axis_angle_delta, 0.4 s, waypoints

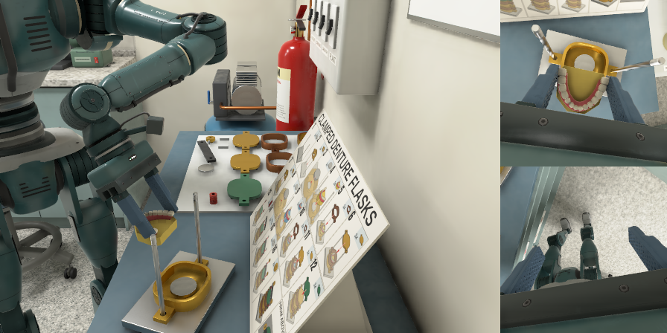R 378 -176 1225, 0 0 -100, 0 -100 0, 110. L 518 93 989, 45 26 -85, 51 -86 0, 63. Base. Camera 1038 -150 1347, -69 58 -43, 65 76 0

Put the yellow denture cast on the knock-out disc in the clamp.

right position: 0.0 0.0 0.0
left position: 4.7 1.8 -1.9; rotation: -0.48 -0.42 -0.77 0.5; gripper: 5.3
base: 0.0 0.0 0.0
